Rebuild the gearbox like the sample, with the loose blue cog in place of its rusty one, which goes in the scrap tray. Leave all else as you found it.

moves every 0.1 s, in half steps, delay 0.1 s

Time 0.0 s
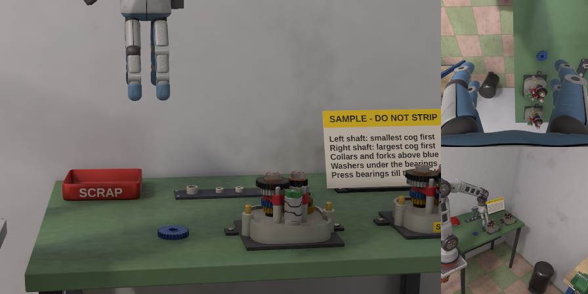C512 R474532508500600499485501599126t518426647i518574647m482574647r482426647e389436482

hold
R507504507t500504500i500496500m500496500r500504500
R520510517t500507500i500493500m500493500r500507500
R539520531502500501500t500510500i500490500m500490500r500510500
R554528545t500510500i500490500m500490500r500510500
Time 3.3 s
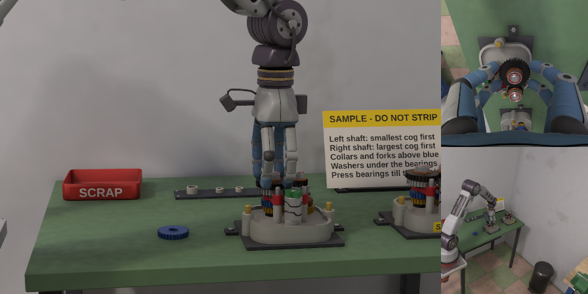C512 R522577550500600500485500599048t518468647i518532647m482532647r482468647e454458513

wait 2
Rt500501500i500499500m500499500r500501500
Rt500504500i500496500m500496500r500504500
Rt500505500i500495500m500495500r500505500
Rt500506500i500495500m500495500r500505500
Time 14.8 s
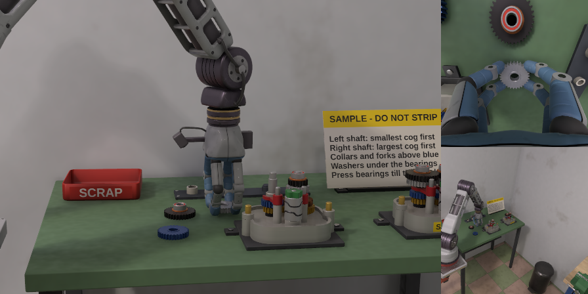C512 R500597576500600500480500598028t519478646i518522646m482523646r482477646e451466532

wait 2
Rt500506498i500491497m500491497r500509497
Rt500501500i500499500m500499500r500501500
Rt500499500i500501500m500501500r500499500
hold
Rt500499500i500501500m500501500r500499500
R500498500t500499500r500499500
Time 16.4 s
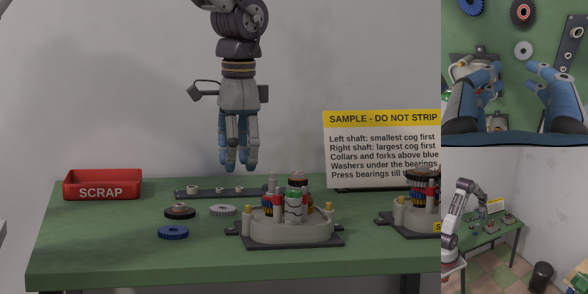C512 R510571568500600500482500598037t518473646i518526646m482527646r482474646e446457520

R584466437500504500500r500499500
R584484437
R575502443498502499500
R559514454
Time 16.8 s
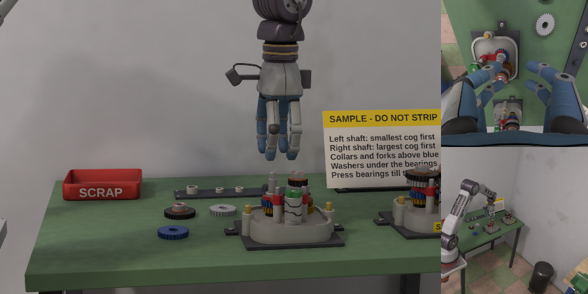C512 R529566554500600500484500599038t518473646i518527646m482527646r482473646e454459515

R536532473500502500500
R515542488
R503546499
R500542500
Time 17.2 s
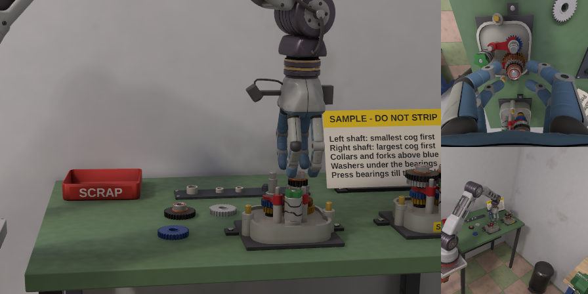C512 R532574552499600500485500599038t518473646i518527646m482527646r482473646e459463515

R500540500
R500534500
R500522500
hold
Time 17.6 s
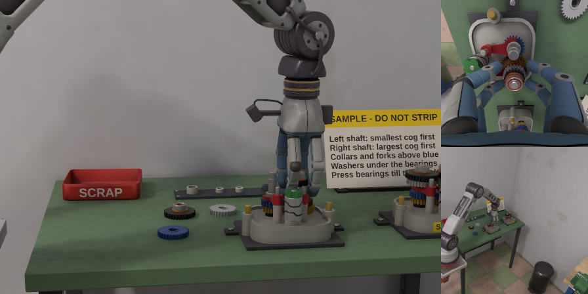C512 R532581552499600500485500599038t518473646i518527646m482527646r482473646e462466516

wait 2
Rt500503500i500497500m500497500r500502500
Rt500504500i500496500m500496500r500504500
Rt500504500i500496500m500496500
Rt500504500i500496500m500496500r500504500
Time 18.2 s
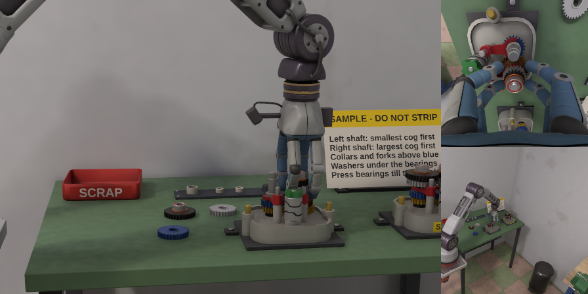C512 R532581552499600500485500599030t518477646i518523646m482523646r482476646e462466516

Rt500504500i500496500m500496500r500504500
Rt500504500i500496500m500496500
Rt500504500i500496500m500496500r500503500
Rt500504500i500496500m500496500r500503500
